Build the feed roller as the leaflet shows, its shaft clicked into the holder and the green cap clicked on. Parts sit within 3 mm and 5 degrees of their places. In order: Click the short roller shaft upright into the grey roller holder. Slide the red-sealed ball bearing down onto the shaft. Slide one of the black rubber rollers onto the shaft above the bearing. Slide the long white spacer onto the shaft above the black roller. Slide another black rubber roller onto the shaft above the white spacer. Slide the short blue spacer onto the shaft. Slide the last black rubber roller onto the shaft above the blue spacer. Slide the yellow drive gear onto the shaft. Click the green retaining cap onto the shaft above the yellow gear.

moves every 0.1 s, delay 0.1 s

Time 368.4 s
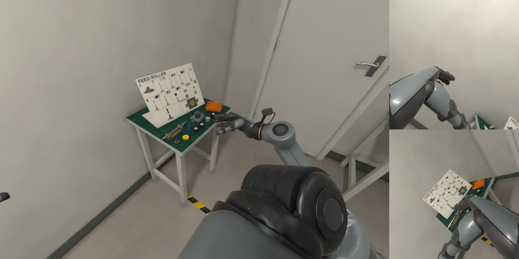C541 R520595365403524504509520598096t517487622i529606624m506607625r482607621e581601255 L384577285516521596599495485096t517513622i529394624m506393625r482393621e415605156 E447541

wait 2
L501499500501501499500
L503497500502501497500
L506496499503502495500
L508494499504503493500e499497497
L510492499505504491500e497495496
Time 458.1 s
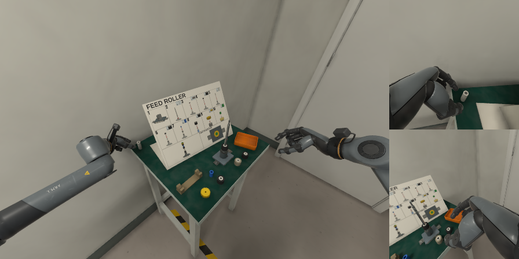C539 R574597345428567520527500596025t517518623i526575625m506544575r487541566e611598230 L422623373549573547577487438017t517477623i526430625m506457575r487460567e378586253 E507539

L501511513
L500515516499501500500
L501515515
L502513513
L505511510
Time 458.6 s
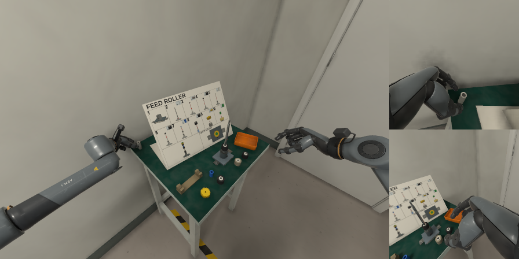C539 R574597345428567520527500596025t517518623i526575625m506544575r487541566e611598230 L422630380550574545576487437017t517477623i526430625m506457575r487460567e381590258 E507539

L505511508t500498500i500503500
L505509506t500495500i500505500
L505508505
Lt500496500i500505500
Lt500497500i500505500
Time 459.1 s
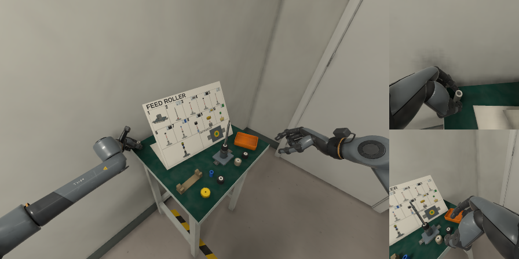C539 R574597345428567520527500596025t517518623i526575625m506544575r487541566e611598230 L425635384550574545576487437011t517473623i525435625m506457575r487460567e385594262 E507539

Lt500497500i500505500
L500500500t500496500i500505500
Lt500496500i500505500
Lt500501500i500502500
Lt500497499i499505498m500500499
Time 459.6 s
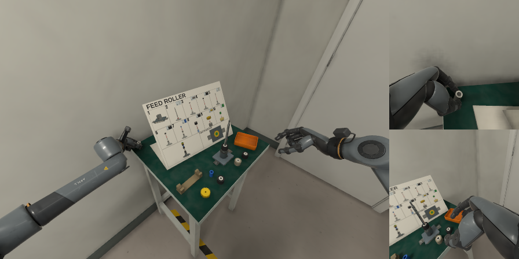C539 R574597345428567520527500596025t517518623i526575625m506544575r487541566e611598230 L425635384550574545576487437005t517469624i525440626m506457575r487460567e386594262 E507539

Lt501493498i500508497m500500497r500500497
Lt501489497i499509496
Lm500500497r500500497
Lt502489497i499509497m500500497r500500497
Lm500500497r500500497
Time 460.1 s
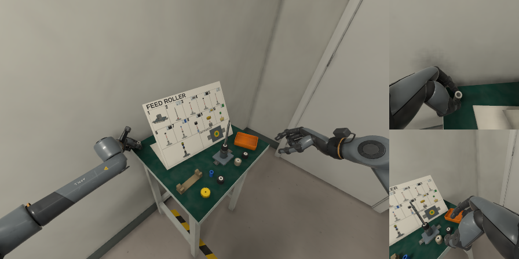C539 R574597345428567520527500596025t517518623i526575625m506544575r487541566e611598230 L425635384550574545576487437003t516469623i524442624m506456572r487460563e386594262 E507539

L500499500m500500497r500500497
L500494499t502491498m500500497r500500497
L501488498
L503481492500502500500i499510496m500500497r500499497e491487497
L506478484500504500500e486483491
